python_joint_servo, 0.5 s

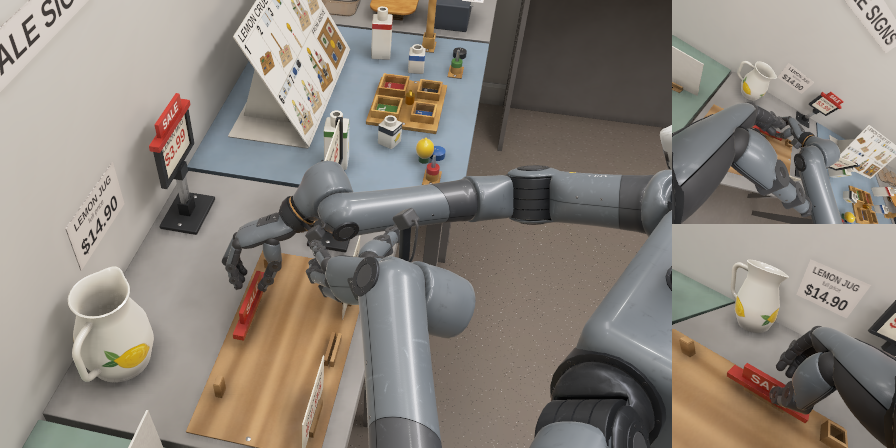R joints 62 16 -52 73 52 -51 33, 672 143 74, -6 33 -94, 85 52 13, 24, tips 17 27 123, 25 67 124, 6 67 124, -14 67 121. L joints -38 99 64 139 -97 50 -43, 441 143 320, 50 -79 -36, -70 -61 37, 96, tips 17 13 122, 29 -106 123, 6 -107 125, -18 -107 121. Torso joints 592. Camera 7 713 1059, 46 -55 -70, -77 -63 -1
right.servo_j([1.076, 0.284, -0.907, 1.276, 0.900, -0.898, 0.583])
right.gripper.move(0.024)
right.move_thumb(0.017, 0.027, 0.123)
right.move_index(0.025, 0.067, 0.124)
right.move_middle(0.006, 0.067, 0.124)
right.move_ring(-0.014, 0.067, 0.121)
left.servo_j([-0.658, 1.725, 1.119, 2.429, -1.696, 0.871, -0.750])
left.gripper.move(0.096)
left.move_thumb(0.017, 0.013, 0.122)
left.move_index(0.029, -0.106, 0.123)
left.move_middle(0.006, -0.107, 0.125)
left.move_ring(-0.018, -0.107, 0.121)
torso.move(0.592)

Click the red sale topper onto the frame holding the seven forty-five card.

right.servo_j([1.060, 0.253, -0.929, 1.250, 0.866, -0.867, 0.598])
right.gripper.move(0.009)
right.move_thumb(0.018, 0.040, 0.120)
right.move_index(0.025, 0.059, 0.123)
right.move_middle(0.006, 0.062, 0.123)
right.move_ring(-0.015, 0.065, 0.121)
